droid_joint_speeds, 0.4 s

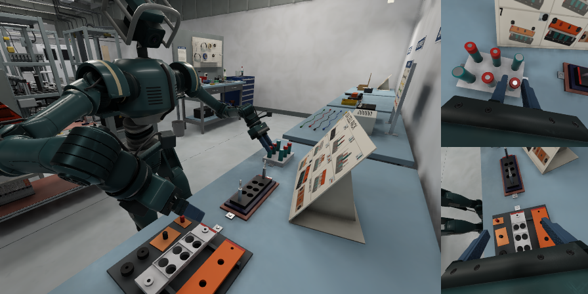R joints 47 66 -34 79 -70 92 -74, 476 -381 159, 10 64 -76, 99 -16 0, 110. L joints 26 48 -35 116 32 -69 -144, 519 236 64, 66 -12 -74, -17 -98 0, 29. Torso joints 425. Base. Camera 714 -645 428, -42 82 -38, 89 46 1

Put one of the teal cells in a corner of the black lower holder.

[0.00, 0.00, 0.00, 0.00, 0.00, 0.00, 0.00, 0.00, -0.02, -0.02, 0.02, -0.02, -0.01, 0.00, -0.02, 0.90, 0.000, 0.000, 0.000, 0.000]
